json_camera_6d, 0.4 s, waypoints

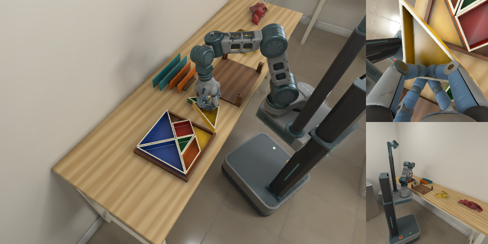R 125 -74 1091, 20 69 70, -49 -54 68, 6, tips 0 -12 156, 12 0 157, 0 13 157, -12 0 157. Base. Camera 963, 2 -60 -80
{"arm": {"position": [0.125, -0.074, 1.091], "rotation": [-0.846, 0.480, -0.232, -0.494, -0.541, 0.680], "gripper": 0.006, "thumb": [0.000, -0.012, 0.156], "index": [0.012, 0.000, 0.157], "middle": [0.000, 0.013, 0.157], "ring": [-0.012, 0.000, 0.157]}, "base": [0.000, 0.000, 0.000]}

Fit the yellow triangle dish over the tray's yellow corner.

{"arm": {"position": [0.114, -0.013, 1.086], "rotation": [-0.956, 0.278, -0.098, -0.255, -0.613, 0.748], "gripper": 0.000, "thumb": [0.000, 0.008, 0.144], "index": [-0.019, -0.002, 0.135], "middle": [0.000, -0.016, 0.136], "ring": [0.018, -0.002, 0.136]}, "base": [0.000, 0.000, 0.001]}
